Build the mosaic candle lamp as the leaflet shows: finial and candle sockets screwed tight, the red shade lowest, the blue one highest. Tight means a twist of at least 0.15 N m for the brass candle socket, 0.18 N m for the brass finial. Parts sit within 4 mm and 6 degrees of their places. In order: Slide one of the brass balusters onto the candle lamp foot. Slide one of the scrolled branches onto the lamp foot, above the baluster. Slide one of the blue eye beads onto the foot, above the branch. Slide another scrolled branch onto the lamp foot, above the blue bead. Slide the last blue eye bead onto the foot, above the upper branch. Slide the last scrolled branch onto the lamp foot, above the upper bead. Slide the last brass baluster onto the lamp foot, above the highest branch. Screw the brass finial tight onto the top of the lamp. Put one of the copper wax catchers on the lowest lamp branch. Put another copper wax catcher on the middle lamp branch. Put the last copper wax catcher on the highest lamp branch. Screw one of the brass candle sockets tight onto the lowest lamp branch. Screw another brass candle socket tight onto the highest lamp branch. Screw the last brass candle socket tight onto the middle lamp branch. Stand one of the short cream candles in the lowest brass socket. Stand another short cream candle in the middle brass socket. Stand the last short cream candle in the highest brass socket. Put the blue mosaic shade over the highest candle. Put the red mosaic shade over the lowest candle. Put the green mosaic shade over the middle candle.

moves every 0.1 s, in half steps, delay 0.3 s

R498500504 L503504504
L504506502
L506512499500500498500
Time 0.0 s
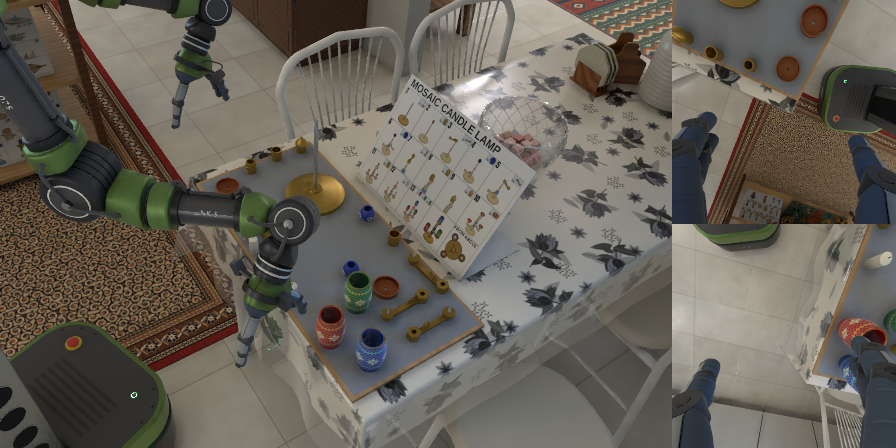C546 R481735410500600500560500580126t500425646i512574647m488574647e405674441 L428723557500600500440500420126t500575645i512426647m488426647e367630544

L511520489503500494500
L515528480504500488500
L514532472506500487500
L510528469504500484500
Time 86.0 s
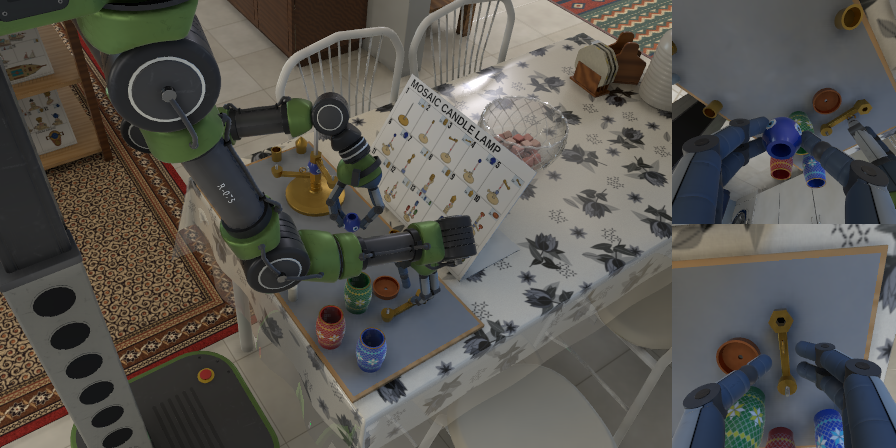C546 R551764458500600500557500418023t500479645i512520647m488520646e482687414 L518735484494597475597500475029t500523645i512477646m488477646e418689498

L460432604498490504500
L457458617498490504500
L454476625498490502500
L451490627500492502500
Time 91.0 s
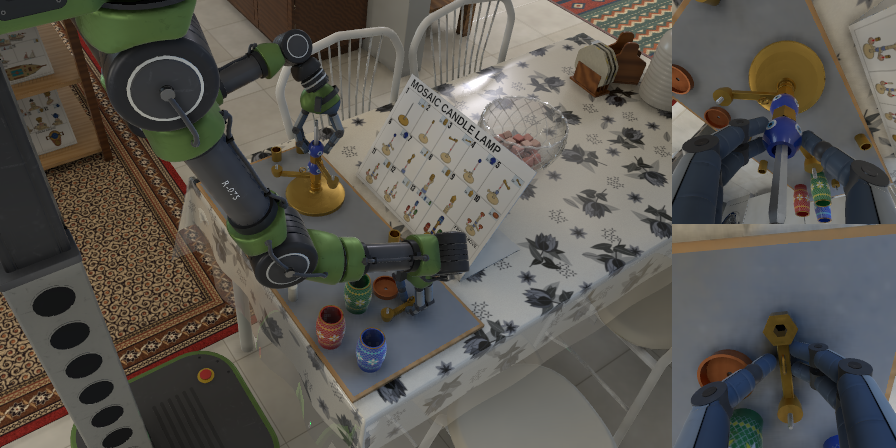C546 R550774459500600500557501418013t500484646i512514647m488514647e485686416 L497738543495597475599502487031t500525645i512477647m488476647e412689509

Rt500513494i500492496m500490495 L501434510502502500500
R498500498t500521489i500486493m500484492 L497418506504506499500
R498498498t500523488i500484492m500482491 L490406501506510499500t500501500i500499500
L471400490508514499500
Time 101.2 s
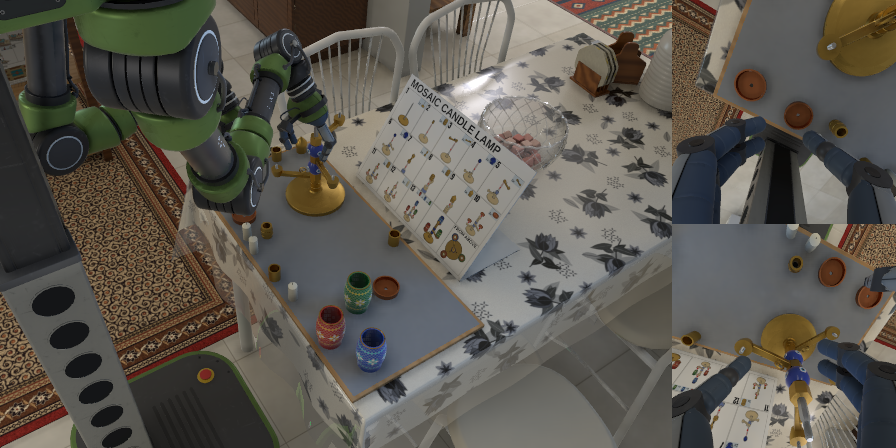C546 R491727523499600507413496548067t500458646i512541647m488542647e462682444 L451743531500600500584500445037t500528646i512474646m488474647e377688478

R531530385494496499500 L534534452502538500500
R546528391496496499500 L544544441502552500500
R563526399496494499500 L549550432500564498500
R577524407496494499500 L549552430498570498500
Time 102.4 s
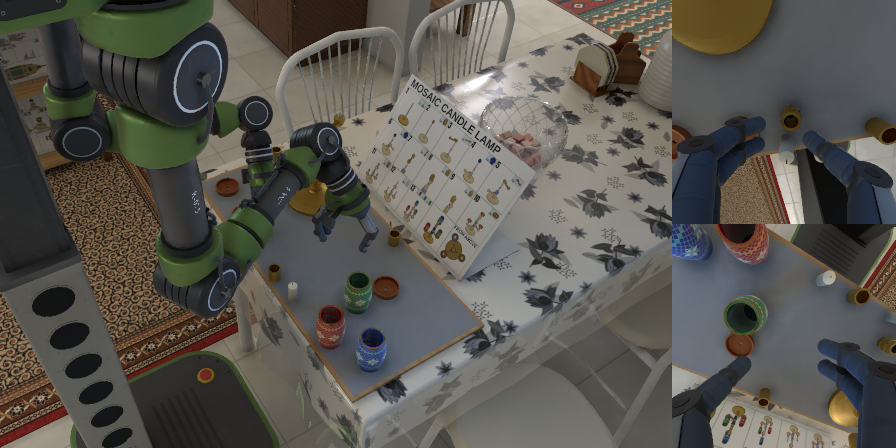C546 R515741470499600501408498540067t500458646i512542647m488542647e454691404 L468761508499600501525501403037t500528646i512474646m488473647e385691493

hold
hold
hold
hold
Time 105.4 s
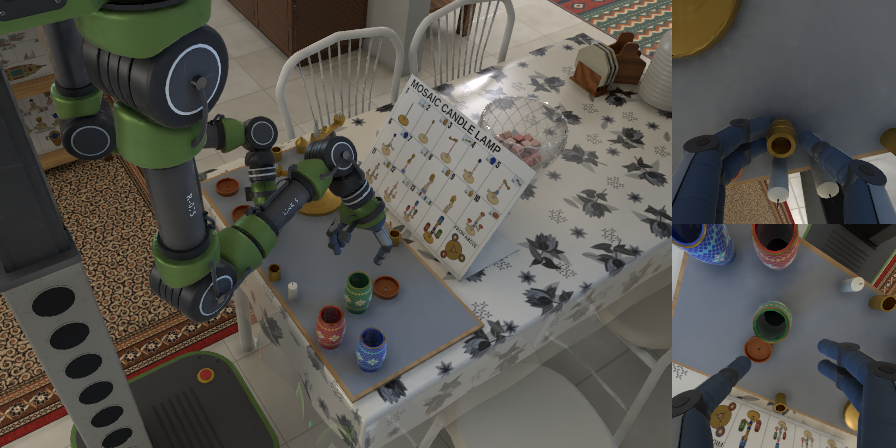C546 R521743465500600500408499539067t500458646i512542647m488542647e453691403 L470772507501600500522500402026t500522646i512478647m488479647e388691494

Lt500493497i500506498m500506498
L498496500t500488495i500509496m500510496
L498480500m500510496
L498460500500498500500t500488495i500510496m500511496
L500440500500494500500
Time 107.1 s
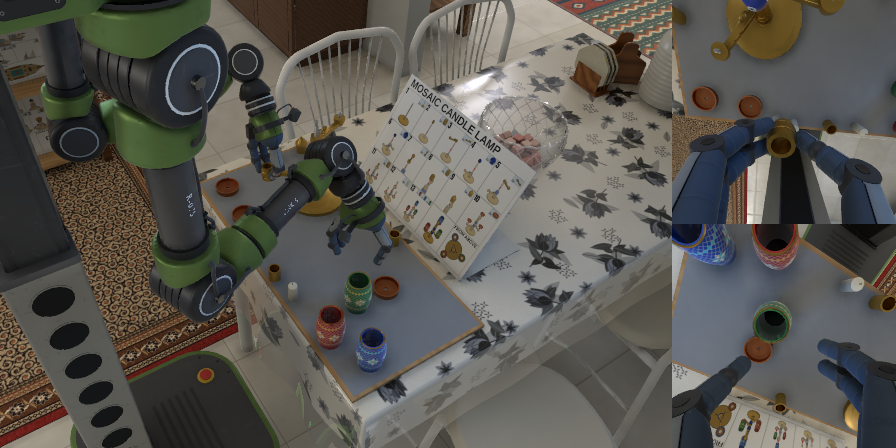C546 R521743465500600500408499539067t500458646i512542647m488542647e454691403 L472726510500600500559500419018t500518645i512482647m488483647e384691493

L573472590502462500500
L571490590502468500500
L566496583502472500500
L552498565500480500500
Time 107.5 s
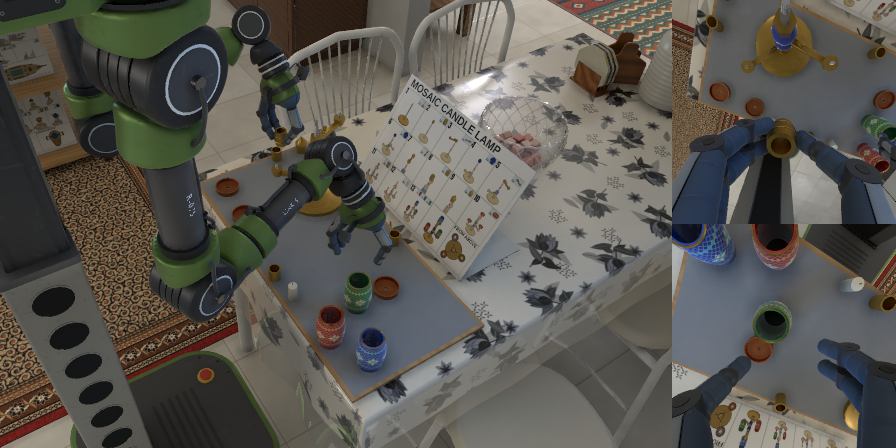C546 R521743465500600500408499539067t500458646i512542647m488542647e454691403 L481710520500600500577499437018t500518645i512482647m488483647e396691498

L538498547500486498500
L521498527502492498500
hold
hold
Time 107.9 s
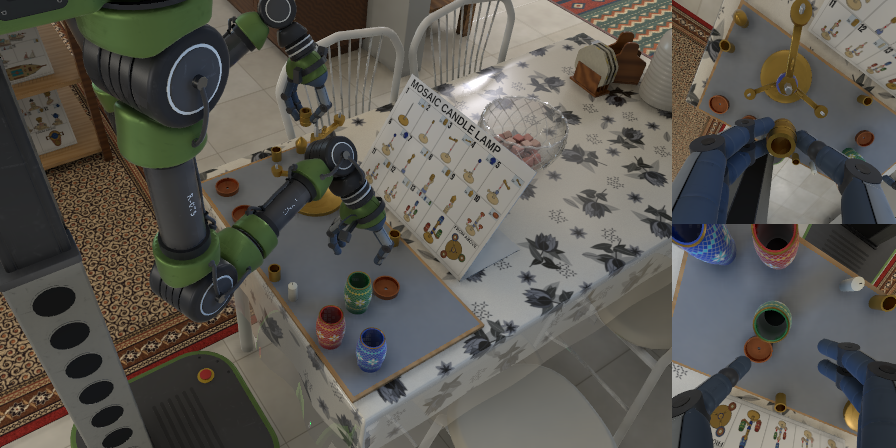C546 R521743465500600500408499539067t500458646i512542647m488542647e453691402 L493709536500600500588500452018t500518645i512482647m488483647e409690505

hold
L505502509502500502500
L512506520503500504500
L514510520503500504500
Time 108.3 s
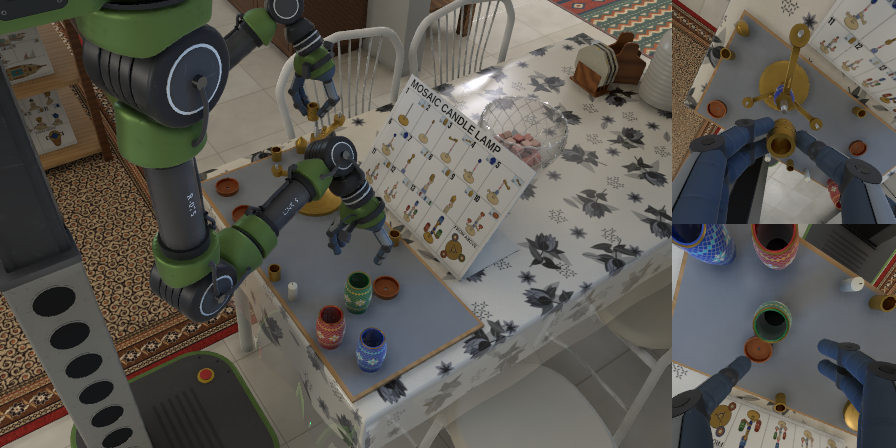C546 R521743465500600500408499539067t500458646i512542647m488542647e453691402 L495709539500600500589500455018t500518645i512482647m488483647e412689507

L507512511
L501512504
L498512500
L498516498
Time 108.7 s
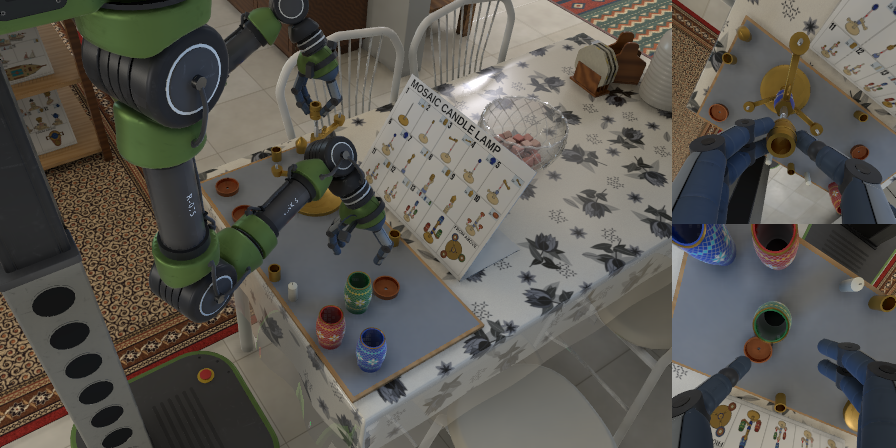C546 R521743465500600500408499539067t500458646i512542647m488542647e453691402 L497710542498600502589503455018t500518645i512482647m488483647e414689508

L498520498
L498524498
L498526500
L498528500
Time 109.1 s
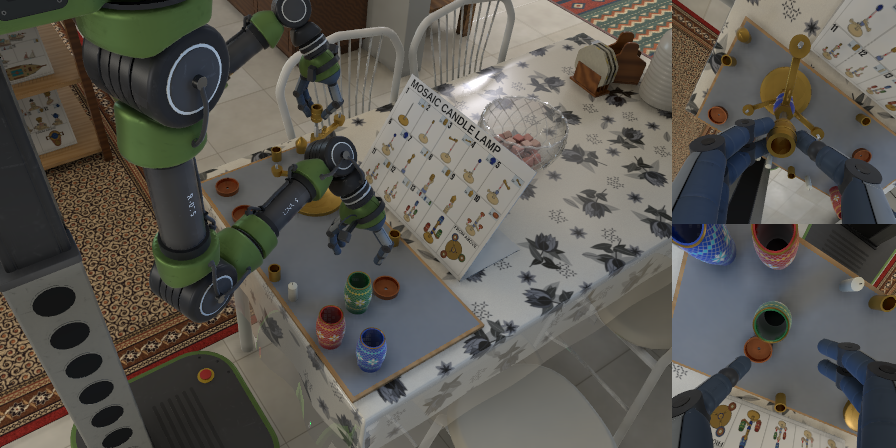C546 R521743465500600500408499539067t500458646i512542647m488542647e453691402 L497713542498600502589503455018t500518645i512482647m488483647e414689508

L498528500
L498526498
L496526498
L498522498500500500500
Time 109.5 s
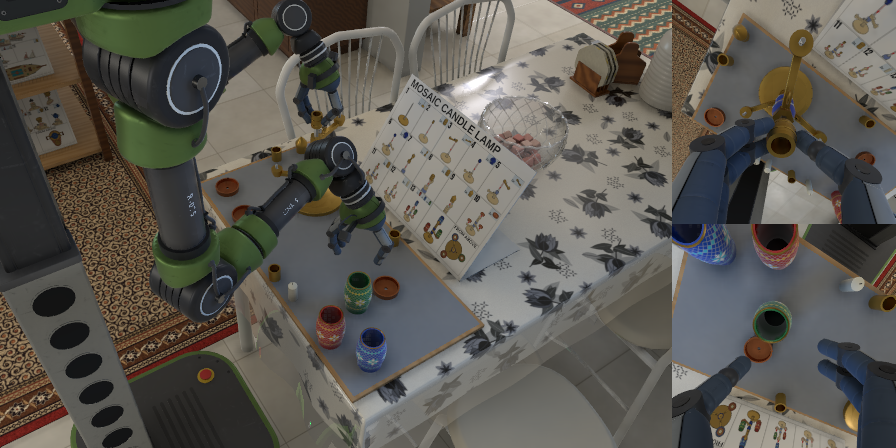C546 R521743465500600500408499539067t500458646i512542647m488542647e453691402 L497718542498600502589503455018t500518645i512482647m488483647e413689507

L498520500
hold
Lt500489496i500511496
hold
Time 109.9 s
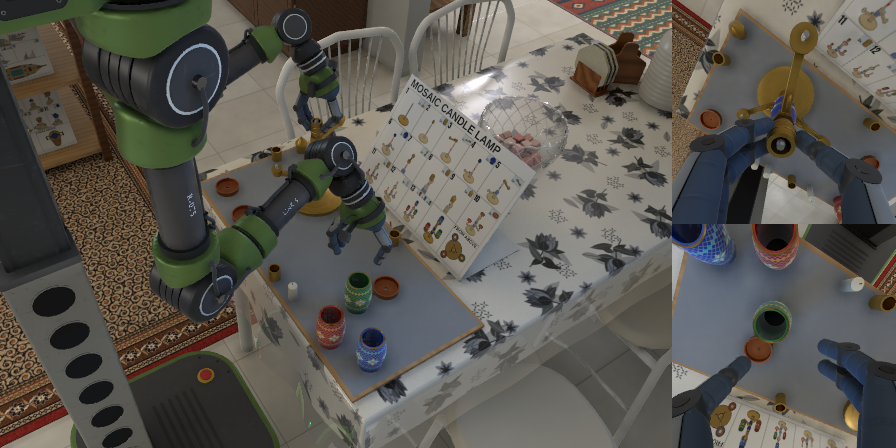C546 R521743465500600500408499539067t500458646i512542647m488542647e453691402 L497723542498600502589503455018t500518645i512482647m488483647e411689507

hold
L498500498t500495498i500505498m500505498
Lt500499500i500500501m500500501
Lt500501500i500498500m500498500
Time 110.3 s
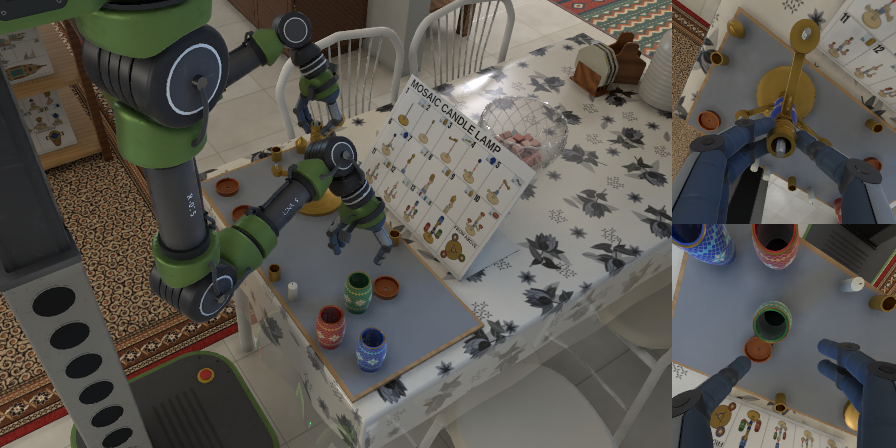C546 R521743465500600500408499539067t500458646i512542647m488542647e453691402 L497724542497600502589503455018t500518645i512482647m488483647e411689507

L498496498t500502500i500497500m500497500
L500480498t500504499i500496499m500496499
L500460500t500508500i500492500m500491500
L499442504t500509500i500492500m500491500
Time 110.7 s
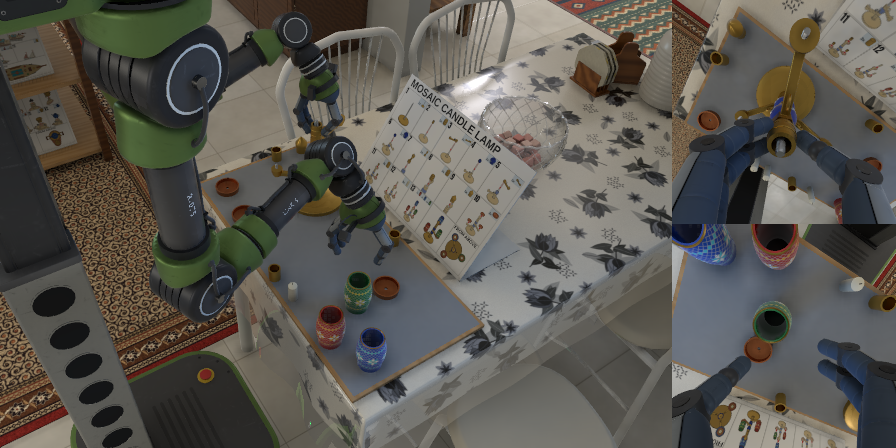C546 R521743465500600500408499539067t500458646i512542647m488542647e453691402 L497724542497600502589503455021t500519645i512481647m488482647e411689507

L496436512500498502500
L491442541501496504500i500497500
L485456573503496506500
L481472602503494506500
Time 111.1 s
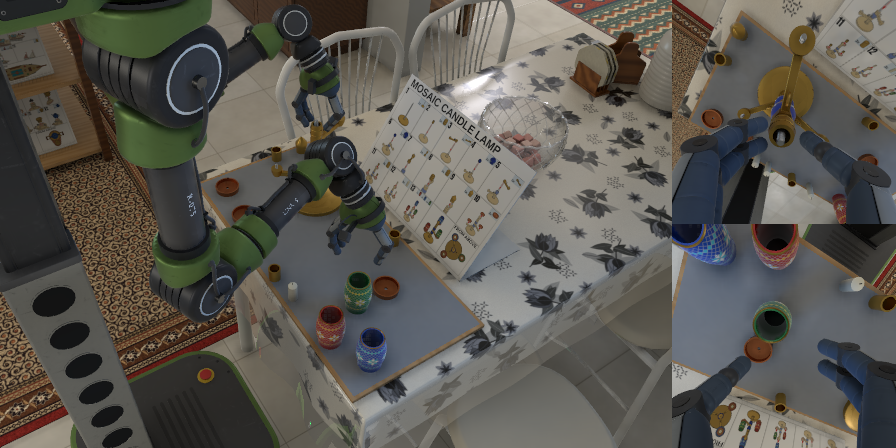C546 R521743465500600500408499539067t500458646i512542647m488542647e453691402 L498719543498600502589503455035t500526645i512474647m488475647e412689507

L477488618503494506500t500500501
L476508622503492508500
L477528618505492509500
L481556600505492509500
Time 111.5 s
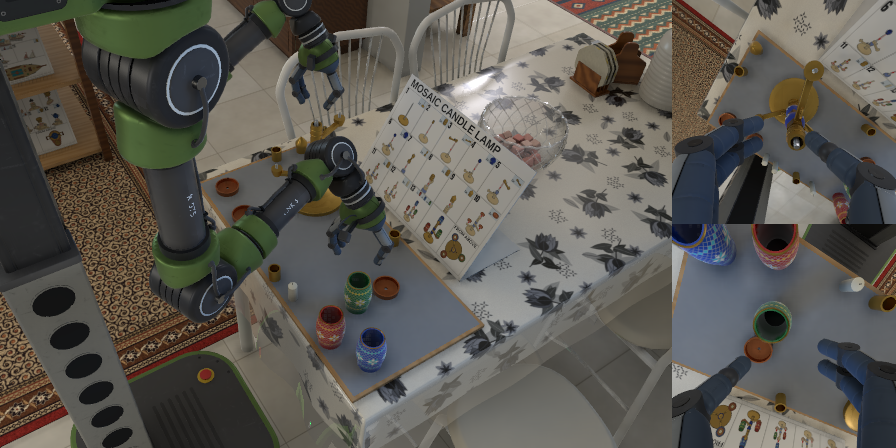C546 R521743465500600500408499539067t500458646i512542647m488542647e453691402 L496711553495600503590506457041t500530645i512471647m488471647e417687513

L484582581505492509500
L489606555505492509500
L493620535505492509500
L495626520505492507500
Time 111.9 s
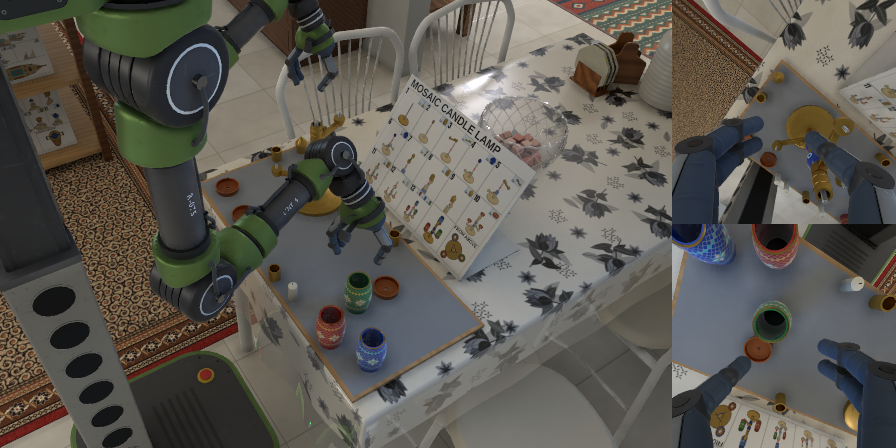C546 R521743465500600500408499539067t500458646i512542647m488542647e453691402 L492715575489599504592511462041t500530646i512471647m488471647e421684522

L496626514505492507500
L497620510505494507500
L499610508505496505500
L499588506504496502500
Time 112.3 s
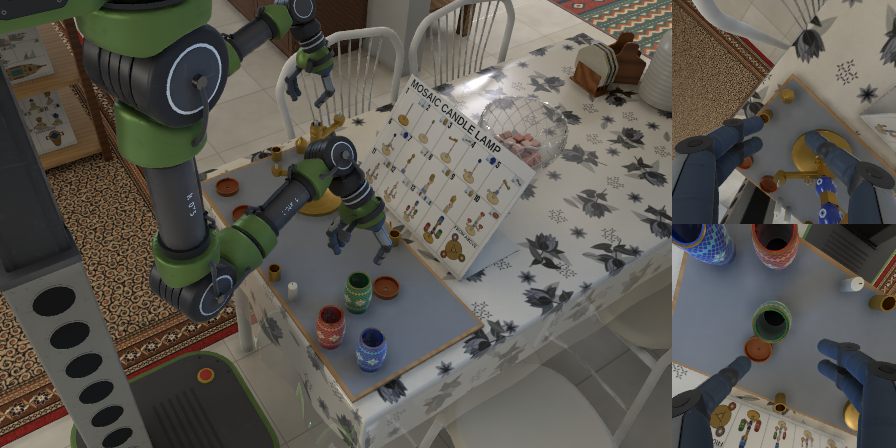C546 R521743465500600500408500539067t500458646i512542647m488542647e453691402 L490735583483598505593517467041t500530646i512471647m488471647e422683525

L498566502
L498536500502498500500
hold
hold
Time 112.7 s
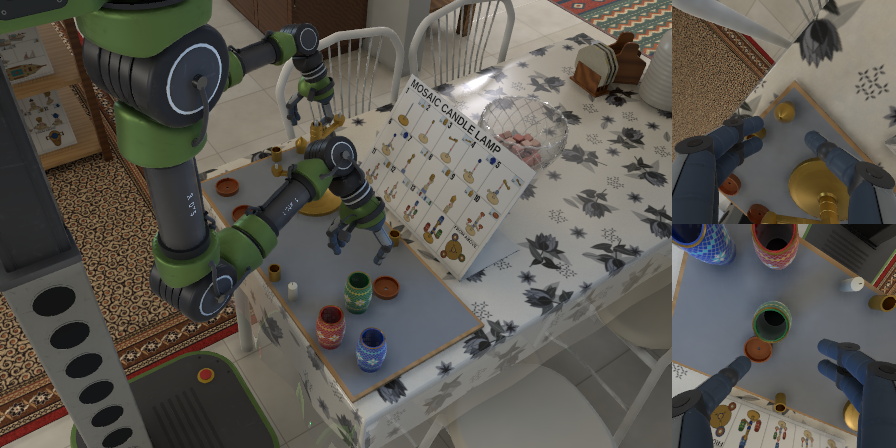C546 R521743465500600500408500539067t500458646i512542647m488542647e453691402 L490755585479598506593522470041t500530646i512471647m488471647e424682527

hold
hold
hold
L500498498
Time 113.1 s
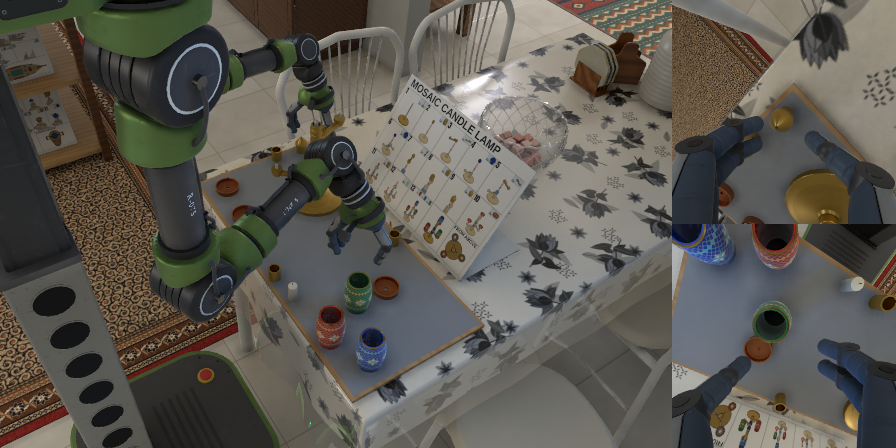C546 R521743465500600500408500539067t500458646i512542647m488542647e453691402 L490760586479598507593522471041t500530646i512471647m488471647e425681527

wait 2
L496512499
L490528501500500502500
L486542500
L486546500
L488544502
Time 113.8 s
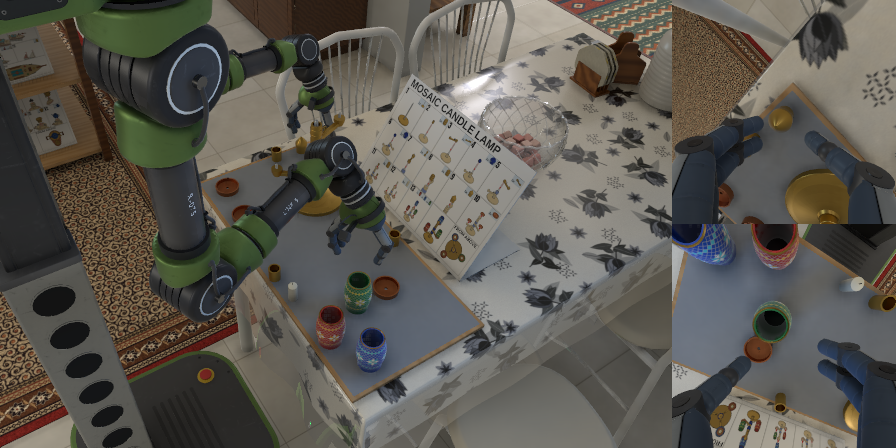C546 R521743465500600500408499539067t500458646i512542647m488542647e453691402 L490760585479598507593522471041t500530646i512471647m488471647e425681527

L490538503
L494524501
hold
hold
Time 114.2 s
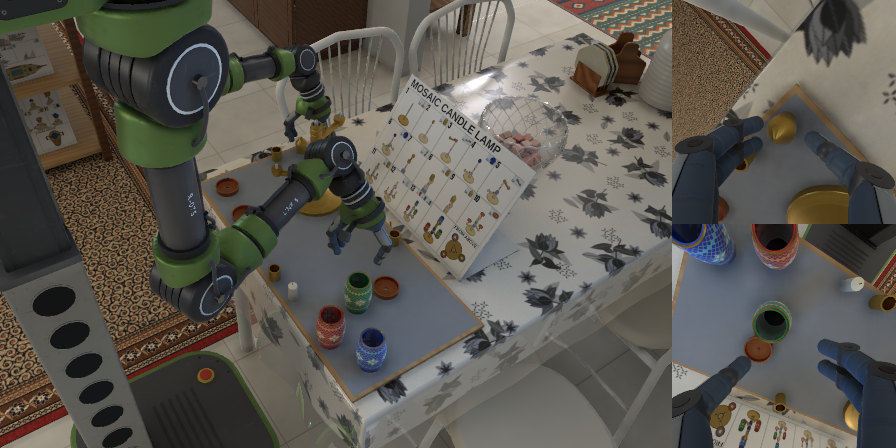C546 R521743465500600500408499539067t500458646i512542647m488542647e453691402 L487768586478597507593523471041t500530646i512471647m488471647e426680529

hold
Lt500495500i500505500m500504500
Lt500494500m500505500
Lt500494500i500505500m500505500
Lt500494500i500505500m500505500
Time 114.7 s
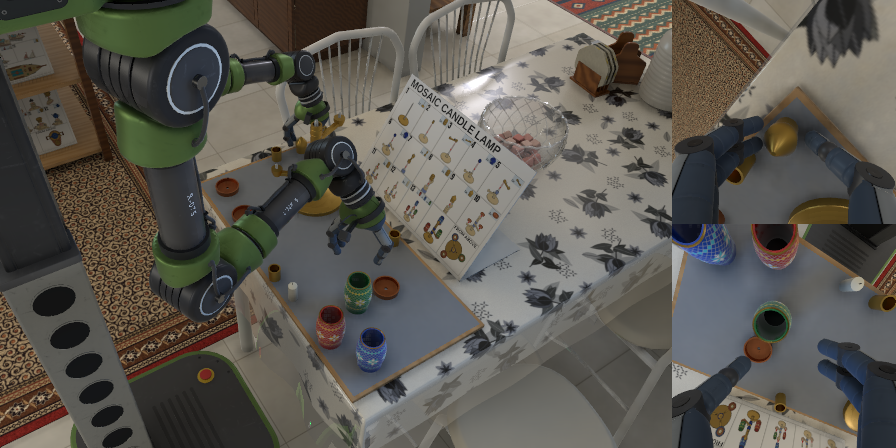C546 R521743465500600500408499539067t500458646i512542647m488542647e453691402 L487772586478597507593523471041t500530646i512471647m488471647e427679530

Lt500494500i500505500m500505500
Lt500494500i500505500m500505500
Lt500497500i500501500m500505500
Lt500495498i500504499m500504499
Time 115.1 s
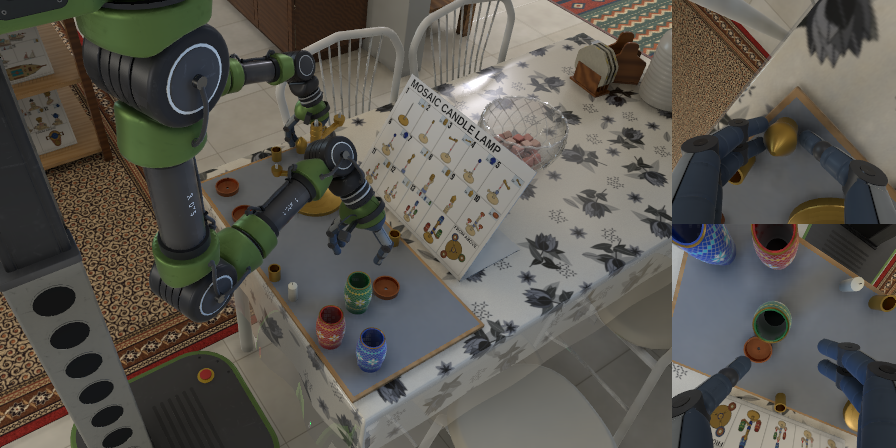C546 R521743465500600500408499539067t500458646i512542647m488542647e453691402 L487772586478597507593523471030t500523646i512477647m488476647e427679530

Lt500489495i500508497m500508497
L498496498t500485494i500512496m500511496
L498478498
L498458498i500512496m500512496
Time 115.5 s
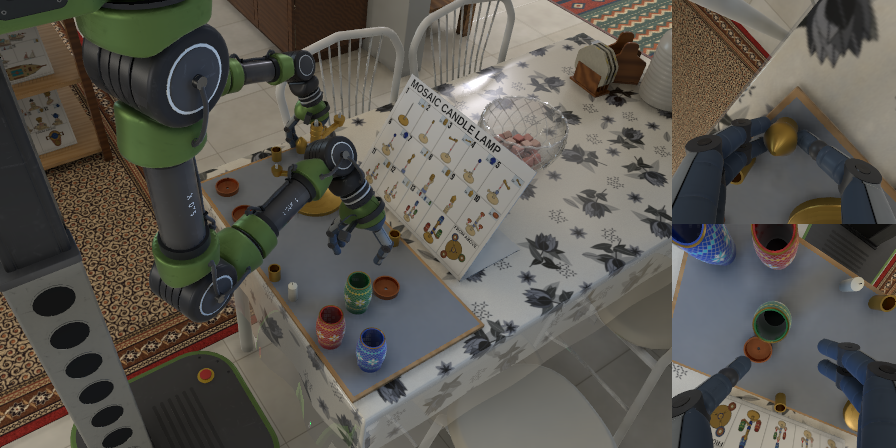C546 R521743465500600500408499539067t500458646i512542647m488542647e453691402 L487772586478597507593523471024t500520646i512479647m488479647e427679530

L499436496500498500500
L499420496
L499400492500496500500
L501386490500496500500
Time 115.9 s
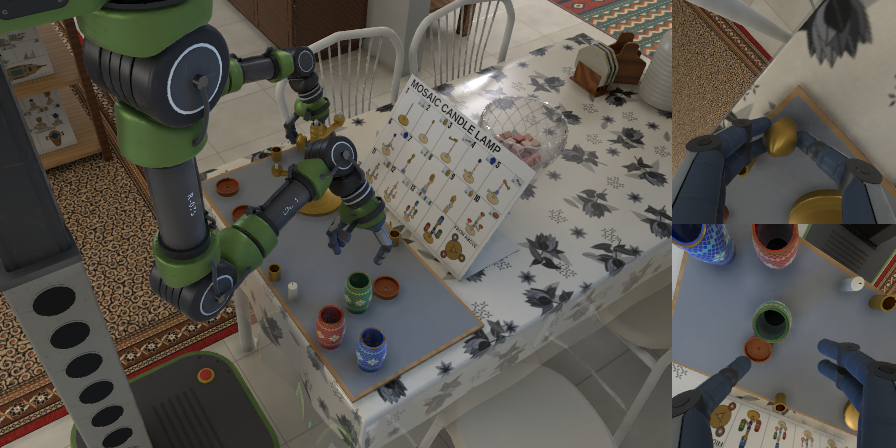C546 R521743465500600500408499539067t500458646i512542647m488542647e453691402 L487767586478597507593523471022t500519645i512480646m488479647e426680529

L502374488500494500500
L502370488500494502500
L500368486498492502500
L500368486498492502500
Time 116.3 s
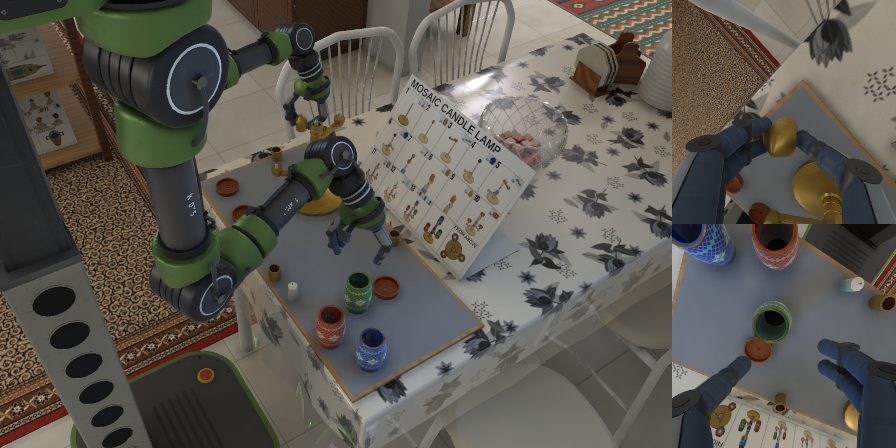C546 R521743465500600500408499539067t500458646i512542647m488542647e453691402 L487750585479598507594522473022t500519645i512480646m488479647e422683525

L500370482498492502500
L503372474500492502500
L508380457500492502500
L510390435500492500500
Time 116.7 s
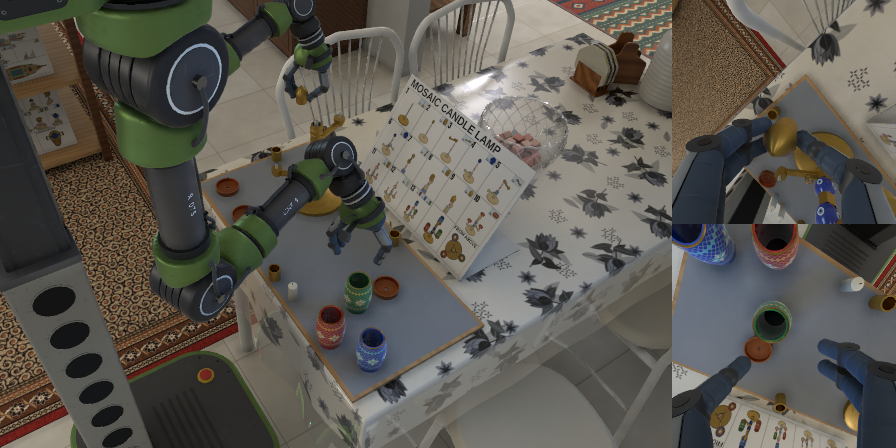C546 R521743465500600500408499539067t500458646i512542647m488542647e453691402 L487727583478598505595522477022t500519645i512480646m488479647e422683524

L516416409500492500500
L518444389500494500500
L522476378498494502500
L520496374498494502500
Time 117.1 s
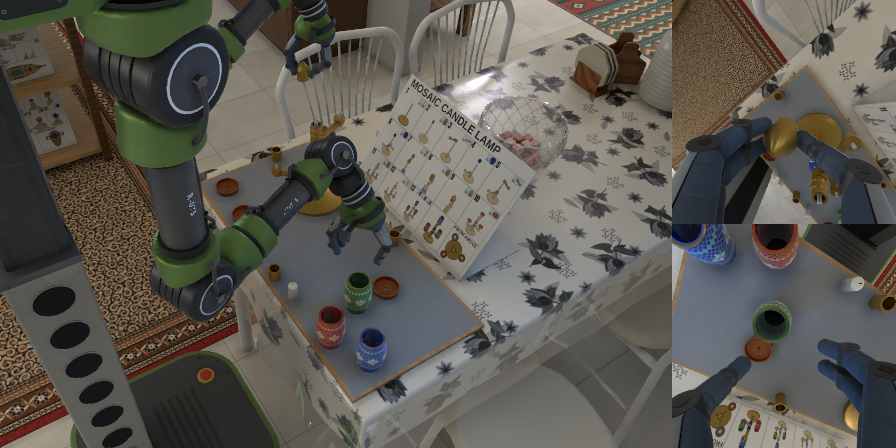C546 R521743465500600500408499539067t500458646i512542647m488542647e453691402 L489706574478598504596522482022t500519645i512480646m488479647e424683523

L519516382498494502500
L518528393500494500500
L514534419
L509532445
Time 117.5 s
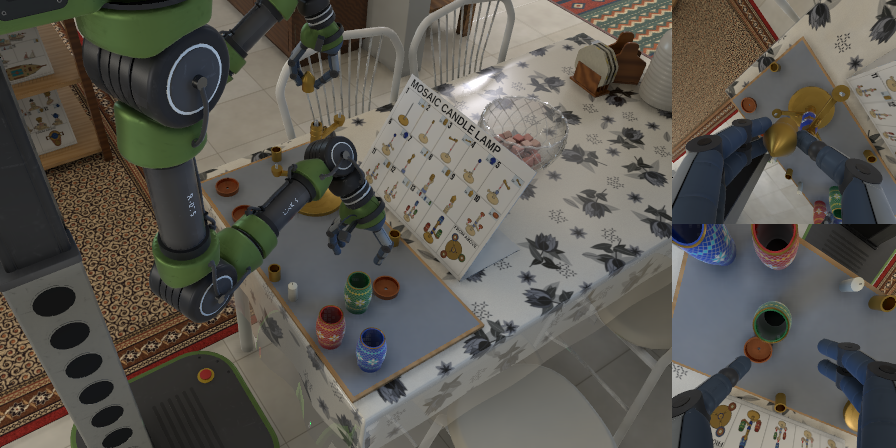C546 R521743465500600500408499539067t500458646i512542647m488542647e453691402 L493702553478597503596523486022t500519645i512480646m488479647e424685516

L504522470
hold
hold
hold
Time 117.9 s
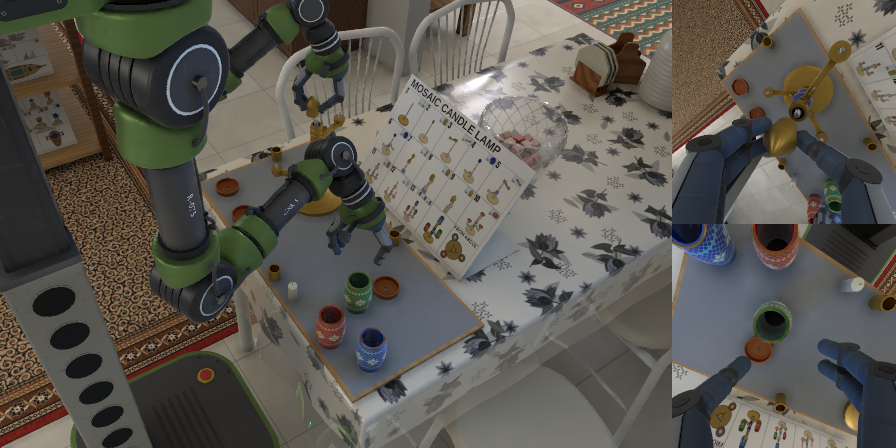C546 R521743465500600500408499539067t500458646i512542647m488542647e453691402 L496708540477597503597523488022t500519645i512480646m488479647e420687509

hold
hold
hold
L496498499
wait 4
R500498498 L500498498
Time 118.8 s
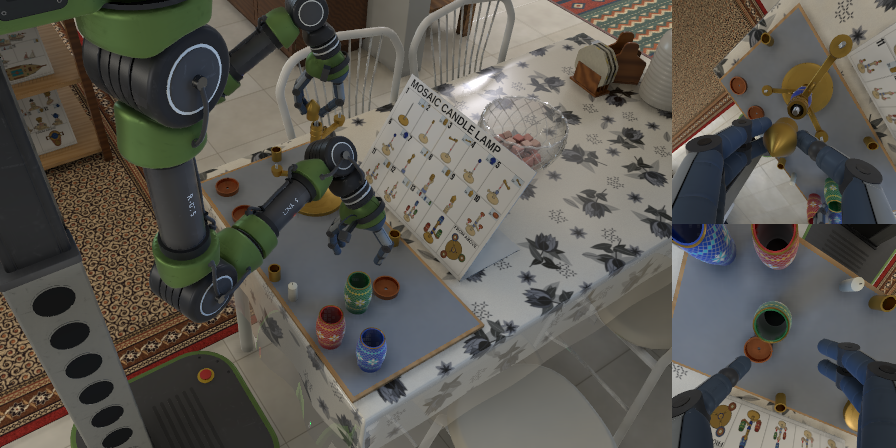C546 R521743465500600500408499539067t500458646i512542647m488542647e453691402 L496709539477597503597523488022t500519645i512480646m488479647e420687508

R502498498 L502498498 B498500500
R506498501 L504498501 B497501500
R506500501 L506498501 B496502500
R508498501 L508498501 B495502500
R512498504 L514498502 B494502500
R516498504 L516498502 B493503500
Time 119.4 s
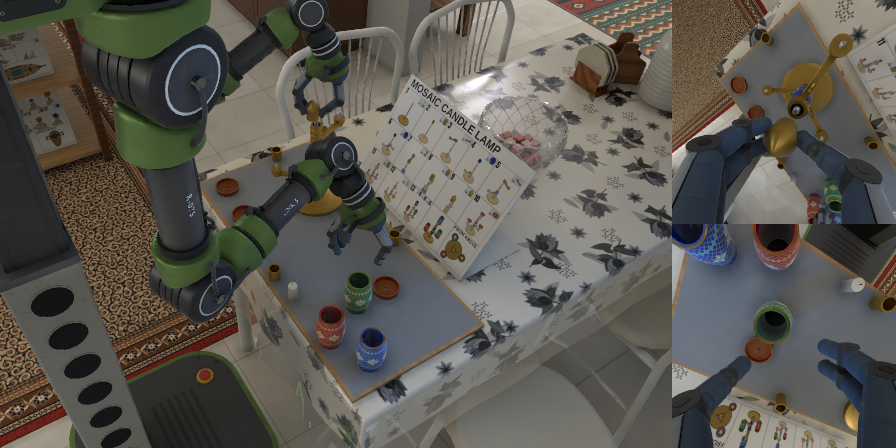C546 R521743465499600500408499539067t500458646i512542647m488542647e453691402 L495709539477597503597523488022t500519645i512480646m488479647e419687508

R520500503 L520498503 B492503500
R520500503 L520498505 B491504500
R522498503 L522498503 B491504500
R524498505 L524498503 B490504500
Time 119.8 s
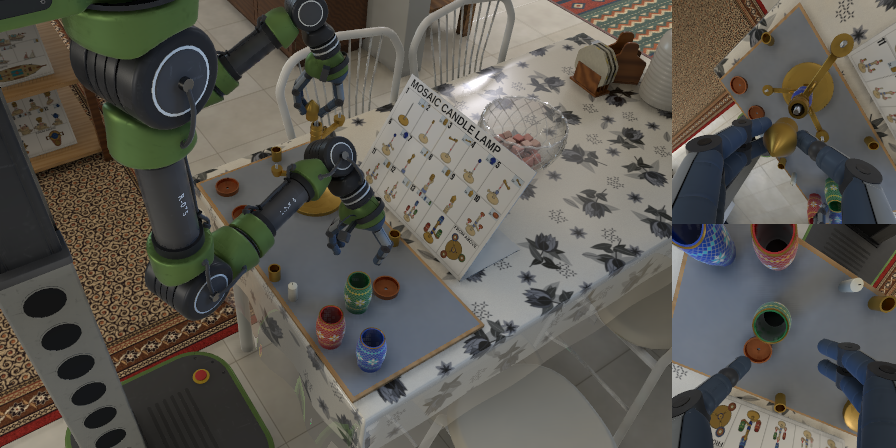C546 R521743465499600500408499539067t500458646i512542647m488542647e451691403 L495709539477597503597523488022t500519645i512480646m488479647e419687508

R528498506 L528498506 B489504500
R530500504 L529498506 B488505500
R532498504 L532496504 B487505500
R533498506 L532498504 B486505500
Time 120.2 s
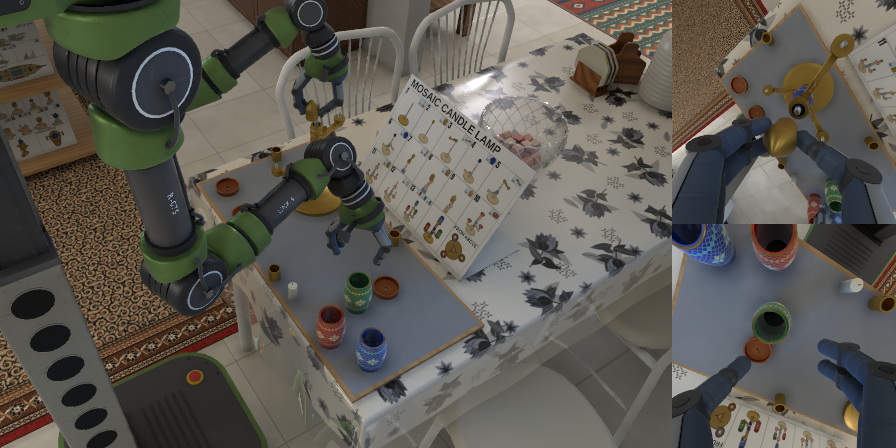C546 R520743465499600500408499539067t500458646i512542647m488542647e449691405 L495709539477597503597523488022t500519645i512480646m488479647e418685508

R533498506 L534498504 B486506500
R535498507 L533498506 B486506500
R535498507 L535498509 B485506500
R537498507 L537498507 B484506500
